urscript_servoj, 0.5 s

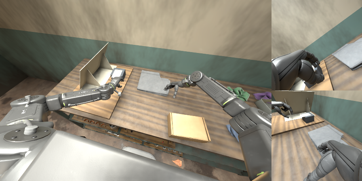R joints 63 33 -73 63 102 -63 -5, 563 -122 949, -51 29 -81, 76 60 -26, 81, tips 12 -10 103, 18 89 104, 4 89 105, -11 90 103, -24 88 86. L joints 35 61 -66 111 -17 -42 96, 554 244 960, 51 -12 -85, -86 -4 -51, 30, tips 13 -18 105, 20 -61 106, 5 -60 105, -9 -33 56, -18 -33 50. Torso joints 826. Base. Head 15 53. Camera 126 19 1488, 59 15 -80, 25 -97 0
servoj([1.0966, 0.5733, -1.2793, 1.1024, 1.7884, -1.1010, -0.0924]) # right
rq_move(0) # right
set_thumb([0.012, -0.010, 0.103]) # right
set_index([0.018, 0.089, 0.104]) # right
set_middle([0.004, 0.089, 0.105]) # right
set_ring([-0.011, 0.090, 0.103]) # right
set_little([-0.024, 0.088, 0.086]) # right
servoj([0.6058, 1.0657, -1.1572, 1.9353, -0.2917, -0.7404, 1.6835]) # left
rq_move(161) # left
set_thumb([0.013, -0.018, 0.105]) # left
set_index([0.020, -0.061, 0.106]) # left
set_middle([0.005, -0.060, 0.105]) # left
set_ring([-0.009, -0.033, 0.056]) # left
set_little([-0.018, -0.033, 0.050]) # left
set_torso([0.826])
set_base([0.000, 0.000, 0.0000])
set_head([0.2536, 0.9188])

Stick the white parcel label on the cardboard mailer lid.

servoj([1.0965, 0.5738, -1.2793, 1.1033, 1.7885, -1.1011, -0.0922]) # right
set_thumb([0.013, -0.011, 0.103]) # right
servoj([0.5156, 0.9490, -0.9980, 1.4858, -0.9488, -0.5771, 2.1103]) # left
rq_move(170) # left
set_thumb([0.013, -0.019, 0.105]) # left
set_index([0.020, -0.059, 0.106]) # left
set_middle([0.005, -0.059, 0.105]) # left
set_ring([-0.008, -0.033, 0.056]) # left
